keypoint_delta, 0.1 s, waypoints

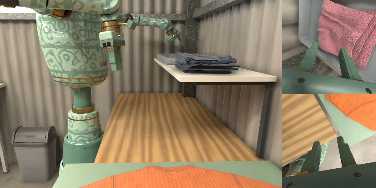R -85 82 751, 13 99 -5, -28 -1 -96, 32. L 306 21 1698, 59 79 13, -80 60 -2, 40. Base. Camera 1229, 0 23 97, 100 0 0

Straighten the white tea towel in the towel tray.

R499499499501500502501501502 L484476477495503503503498503 B500500500
